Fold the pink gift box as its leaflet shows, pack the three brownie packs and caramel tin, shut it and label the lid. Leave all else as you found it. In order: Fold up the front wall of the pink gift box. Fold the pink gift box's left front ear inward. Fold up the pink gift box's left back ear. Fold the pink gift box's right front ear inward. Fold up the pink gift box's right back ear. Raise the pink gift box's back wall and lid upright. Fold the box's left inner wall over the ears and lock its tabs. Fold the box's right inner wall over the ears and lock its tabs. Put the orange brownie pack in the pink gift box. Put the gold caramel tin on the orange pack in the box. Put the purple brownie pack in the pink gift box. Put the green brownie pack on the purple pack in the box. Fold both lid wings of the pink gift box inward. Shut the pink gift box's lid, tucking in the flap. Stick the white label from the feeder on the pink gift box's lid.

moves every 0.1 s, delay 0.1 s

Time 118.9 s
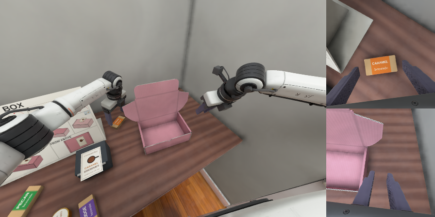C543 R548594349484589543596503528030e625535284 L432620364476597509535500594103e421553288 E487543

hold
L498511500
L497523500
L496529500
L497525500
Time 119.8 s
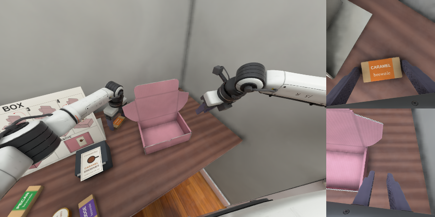C543 R548594349484589543596503528030e625535284 L430632364476597509535500594103e423558287 E487543

L500500500500500500496
hold
hold
L500500500500500500497
hold
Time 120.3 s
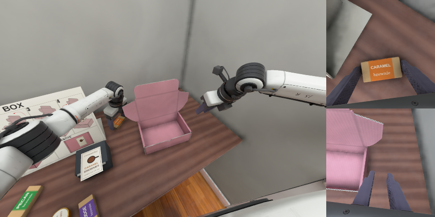C543 R548594349484589543596503528030e625535284 L430632364476597509535500594096e423558287 E487543

L500500500500500500497
hold
L500500500500500500497
hold
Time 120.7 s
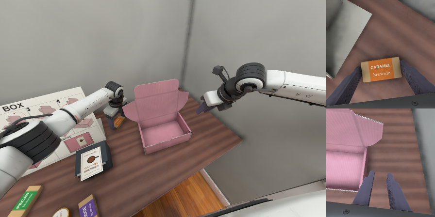C543 R548594349484589543596503528030e625535284 L430632364476597509535500594090e423558287 E487543

L500500500500500500497
hold
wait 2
R505505486494501498500 L499480499500499500500
R510511472487502496500 L499459497
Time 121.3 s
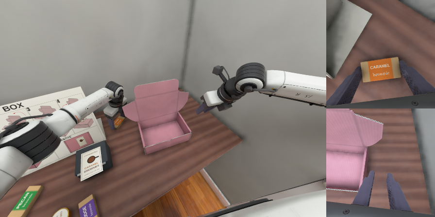C543 R549595346485590540596503528030e625535284 L430630364476597509534500594089e422556287 E487543

R512513467485502495500 L499448489
R512512469486502495500 L500450479500501500500
R507507481491501497500 L501463467499507500500
L504477457499515500500
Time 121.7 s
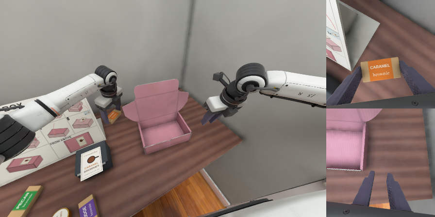C543 R553599335491597523597503525030e625535284 L430609356476597511538499592089e408550284 E487543

L506489449499521499500
R500500500 L508496444499525499500
L516499448499529500500
L527500457498533500500
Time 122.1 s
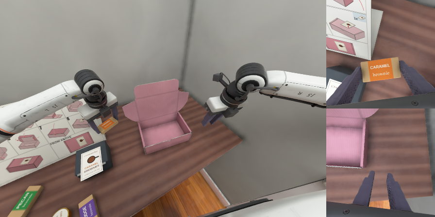C543 R553599334492597523597503525030e625535284 L434606333482596519569499572089e391551271 E487543

L542499476497535500500
L555499495497536499500
L563499507498537499500
L564498510499537499500
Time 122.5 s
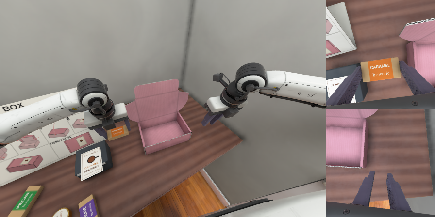C543 R553599334492597523597503525030e625535284 L456606329494597523596500527089e396552276 E487543

L563497511500537499500
L561498512501537500500
L557499514501538500500
L553499515500538500500
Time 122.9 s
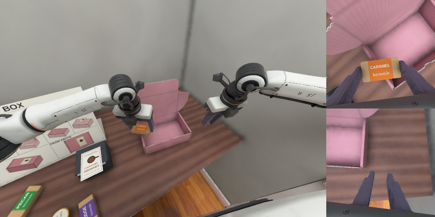C543 R553599334492597523597502525030e625535284 L482605334507597523596500471089e411550285 E487543

L548500516500537500500
L544501517500537499500
L542503518501538498500
L541505519502538498500
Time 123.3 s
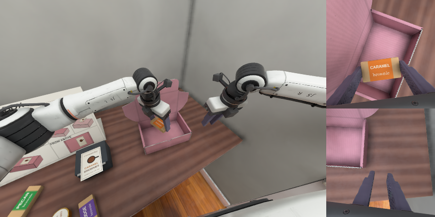C543 R553599334492597523597502525030e625535284 L502606341518597515565500424089e427549290 E487543

L534517516502531498500
L523531512501523499500
L511542507501514499500
L503546503
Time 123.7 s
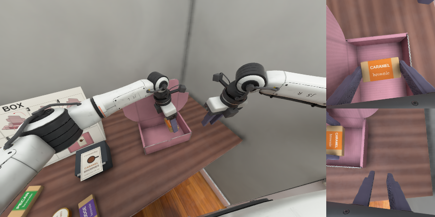C543 R553599334492597523597502525030e625535284 L513617346524597508533500406089e440553291 E487543

L499541501
L499530501501500500512
L500517500
L500507500
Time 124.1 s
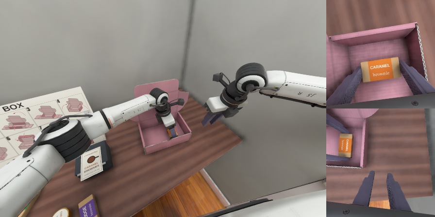C543 R553599334492597523597503525030e625535284 L513631346524597509532500405089e442560289 E487543

hold
hold
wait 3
L500498500
L500480500
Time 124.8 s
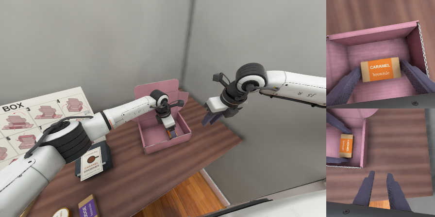C543 R553599334492597523597503525030e625535284 L513631346524597509532501405101e442560289 E487543

L499456500
L493447496499494499500
L486452490497486497497
L476465484496478496500
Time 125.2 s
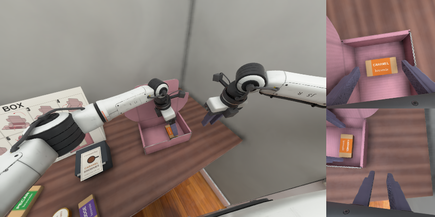C543 R553599334492597523597503525030e625535284 L511614345525596510538499408101e434551291 E487543

L469478478495472495500
L466488476494469493500
L465494476493468493497e455512482
L465497476493468492500
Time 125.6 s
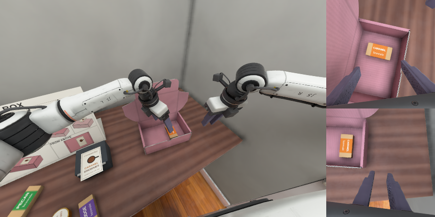C543 R553599334492597523597503525030e625535284 L498604336528595515572489432095e414553286 E487543

L465499475493468492497
L464499475493468492500
L464500474492468491500
L463500474492469491500
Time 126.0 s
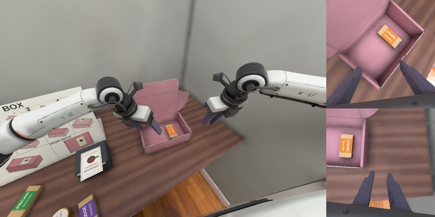C543 R553599334492597523597503525030e625535284 L482603325531593520593474474092e395557273 E487543

L462500474492469491497
L461500473491469490496
L460500472491469489500
L458500472492470489497
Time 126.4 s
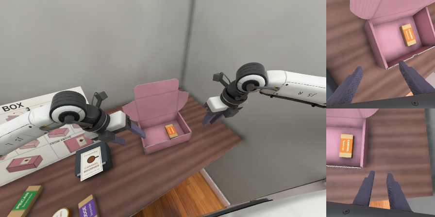C543 R553599334492597523597503525030e625535284 L466603314535590525589460522088e379559254 E487543

L457500471492470489500
L455501470491470489500
L455501469491471488497
L456502468491471487500
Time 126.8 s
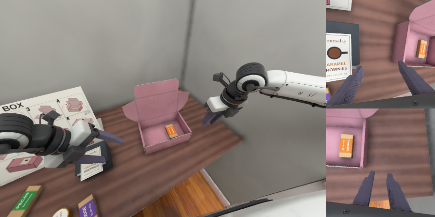C543 R553599334492597523597503525030e625535284 L446603301537588531561452563082e367551224 E487543

L457503468490471487500
L461504469490471487500
L466506469491471487497
L470508468491471487500e518456453
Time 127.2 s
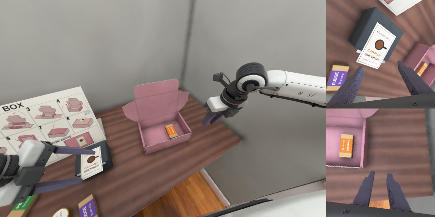C543 R553599334492597523597503525030e625535284 L429604287540584536517455587079e368530196 E487543

L475509468490472486500e519465459
L480510469490472485500
L483512469490472485500
L487514469491473484500
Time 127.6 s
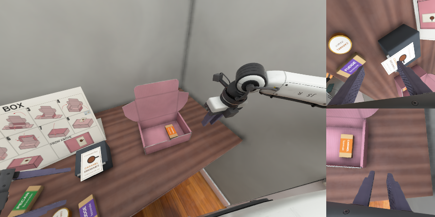C543 R553599334492597523597503525030e625535284 L418609274541581542469469590079e376517180 E487543

L490516469491474484500
L491521471490475484500
L493525473491477485500
L496520481494484490500
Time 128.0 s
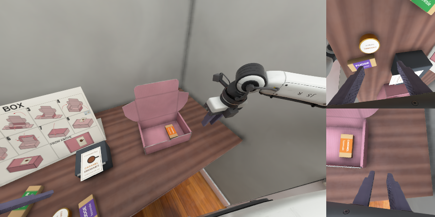C543 R553599334492597523597503525030e625535284 L414617261542577548431493572079e381515173 E487543

L498509492497494496500
hold
hold
L500512498499501501497e495507504
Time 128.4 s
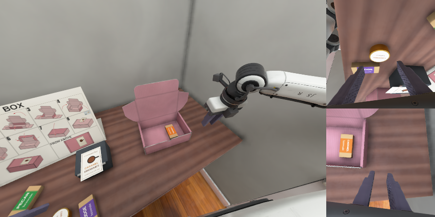C543 R553599334492597523597503525030e625535284 L413620257542576549424500565079e381515172 E487543

L500524497
L500527500
L501523502500500500497
L501513502
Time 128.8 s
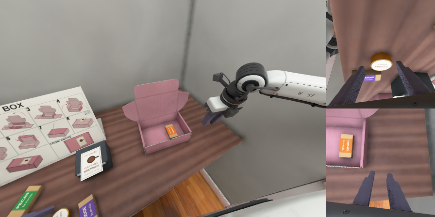C543 R553599334492597523597503525030e625535284 L413629257542577548425500566073e377522176 E487543

L501504500500500501497
hold
L500500500500500500497
hold
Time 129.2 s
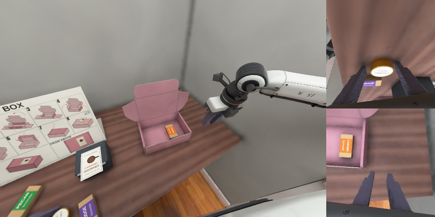C543 R553599334492597523597503525030e625535284 L413632257542577548425499566067e376523177 E487543

L500500500500500500497
hold
L500500500500500500497
hold
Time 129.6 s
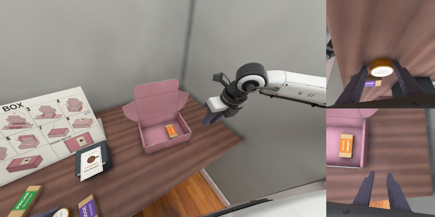C543 R553599334492597523597503525030e625535284 L413632257542577548425500566061e376523177 E487543

L500500500500500500497
hold
L500500500500500500497
hold
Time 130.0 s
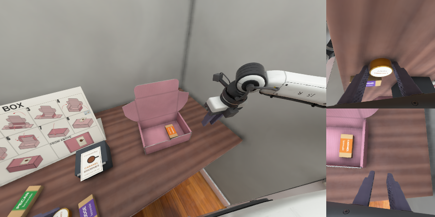C543 R553599334492597523597503525030e625535284 L413632257542577548425500566056e376523177 E487543

L500500500500500500497
hold
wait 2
L505478504499503500500
L511457510499507500500e509477495
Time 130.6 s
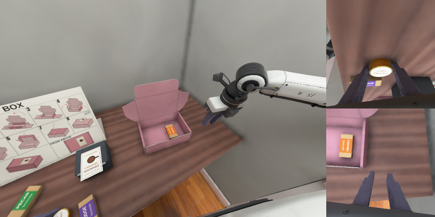C543 R553599334492597523597502525030e625535284 L414628258543577548426500567055e377520177 E487543

L522452517499513499500
L531457525499517499500
L539466532500518499500
L543475537500516498500
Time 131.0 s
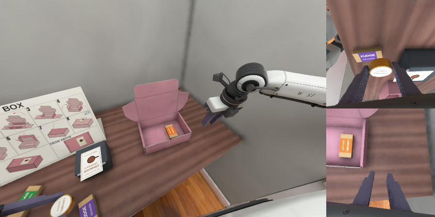C543 R553599334492597523597502525030e625535284 L427610268553578535443502582055e374518183 E487543

L545483540501512498500
L545488542501509498500
L546493542501506498500
L546496543501505499500e496560565
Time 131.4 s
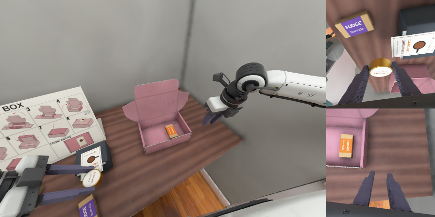C543 R553599334492597523597502525030e625535284 L446605285559576526457503590055e365541206 E487543

L547498542501504499500e506551569
L547499542501503500500
L547500541501502500500
L547500541501502499500
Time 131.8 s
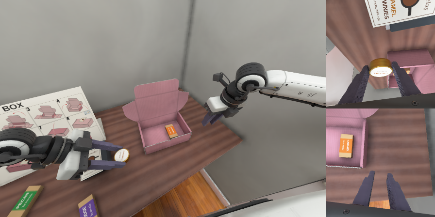C543 R553599334492597523597502525030e625535284 L467604303560576523462502592055e372561237 E487543

L547500541501503499500
L547500541
L547500541501502500500
L546501541
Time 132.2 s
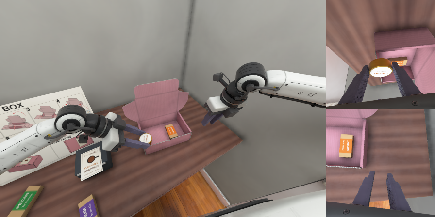C543 R553599334492597523597502525030e625535284 L487605321561576521465502594055e388568261 E487543

L546502541501501500500e544499543
L546505540501501501500
L543512538502501501500
L537522532501501500500
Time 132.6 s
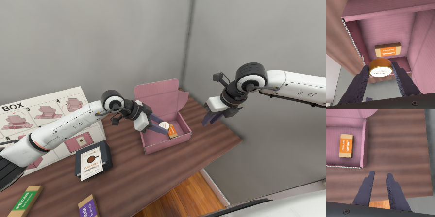C543 R553599334492597523597502525030e625535284 L507607338560577520467501594055e409568278 E487543

L524532522
L511539511
L503535504
L500527501501500499518
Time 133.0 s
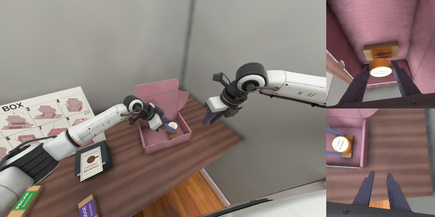C543 R553599334492597523597502525030e625535284 L514622344560577520468501595055e419573280 E487543

L499515500
hold
hold
L500501500
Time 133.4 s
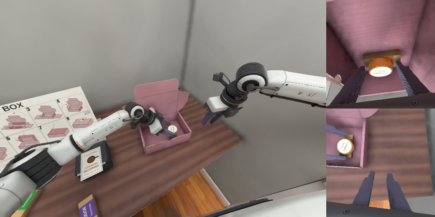C543 R553599334492597523597503525030e625535284 L514626345561577520468500595073e419575279 E487543

hold
L500496500
L499476499
L496457497501501501500
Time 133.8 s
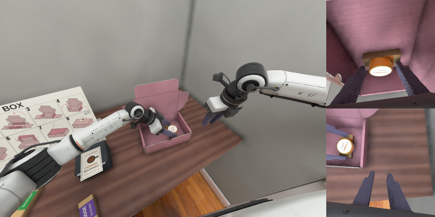C543 R553599334492597523597503525030e625535284 L514622344561577521468500595073e418573279 E487543

L486456485501506504500
L474468472501511506500
L464484462502516508500
L459498456502519509500
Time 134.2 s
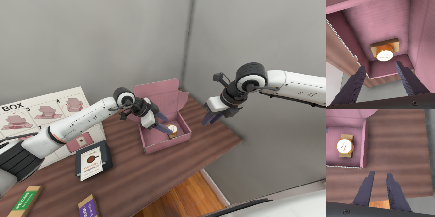C543 R553599334492597523597503525030e625535284 L504607334557581515482495598073e408566278 E487543

L457506454502520509500
L456508453502520508497
L456508452501520508500
L456508452500521508497
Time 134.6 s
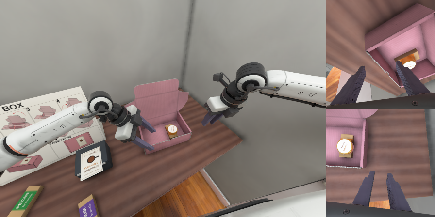C543 R553599334492597523597503525030e625535284 L485609314549587503511490599073e393563268 E487543

L456508453500521507497
L456508453499521506500
L456507453499521505500
L456507453499521505500
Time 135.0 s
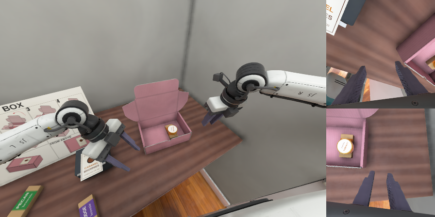C543 R553599334492597523597503525030e625535284 L466612295540591490541492591070e380560255 E487543

L456507452498522505500
L456507452497522504500e479486465
L456508453497521503500
L457509455497521503500
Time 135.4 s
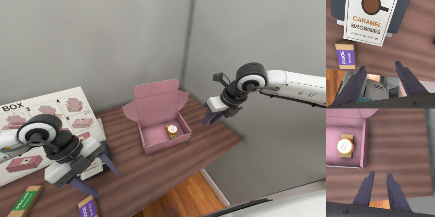C543 R553599334492597523597503525030e625535284 L447615275529593478568496573070e371555240 E487543

L462513460497518502500
L470516469497514501500
L483512482498508501500
L495504494499503501500
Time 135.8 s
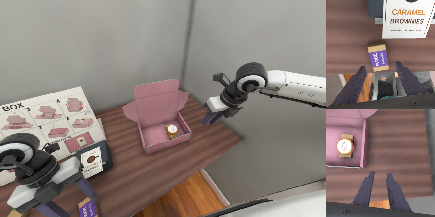C543 R553599334492597523597503525030e625535284 L434621261522593469582500558070e368552228 E487543

L500500500
hold
L500502500500500500497
L501513501500498500496
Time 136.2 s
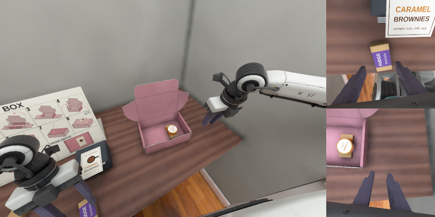C543 R553599334492597523597503525030e625535284 L434621261521593469582500557070e368553228 E487543

L503524501500496500500
L503527500500496500500
L502523499
L501513499501500500497
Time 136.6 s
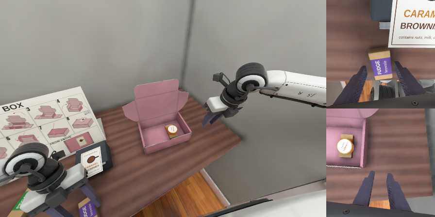C543 R553599334492597523597503525030e625535284 L435631261523593470579501561066e368556228 E487543

hold
L500500500500500500497
hold
L500500500500500500497
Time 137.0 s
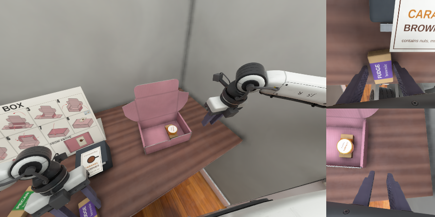C543 R553599334492597523597503525030e625535284 L435632261523593470579500561060e368557228 E487543

hold
L500500500500500500497
hold
L500500500500500500497
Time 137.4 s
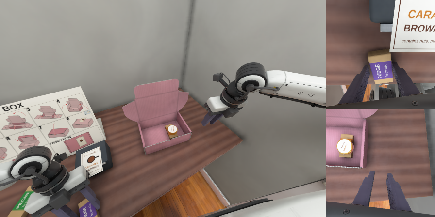C543 R553599334492597523597503525030e625535284 L435632261523593470579500561054e368557228 E487543

hold
L500500500500500500497
hold
L500500500500500500497
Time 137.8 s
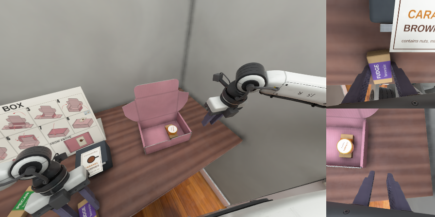C543 R553599334492597523597503525030e625535284 L435632261523593470580500561049e368557228 E487543

hold
hold
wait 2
L505483504504508499500
L511466509508517497500
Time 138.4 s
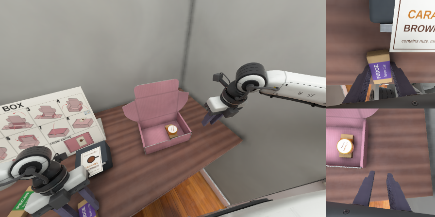C543 R553599334492597523597502525030e625535284 L436630262522593471582498557046e369556229 E487543

L516466514510524496500
L518477515511529495500
L519484516512530496500
L520487516512530497500e509501528
